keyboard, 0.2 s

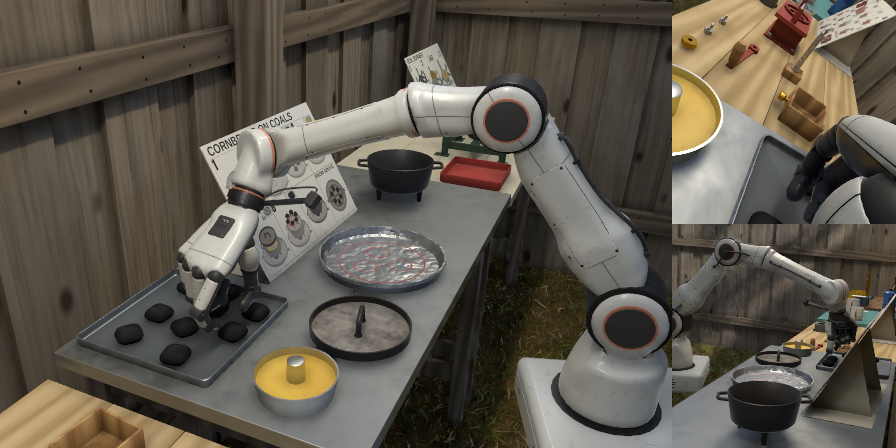R -172 596 900, 0 100 0, -53 -1 -85, 29, tips 23 31 155, 23 101 157, 9 62 105, -14 57 94, -30 56 85. Base. Camera 638, 1 42 91, 100 -2 0

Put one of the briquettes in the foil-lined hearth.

> f16
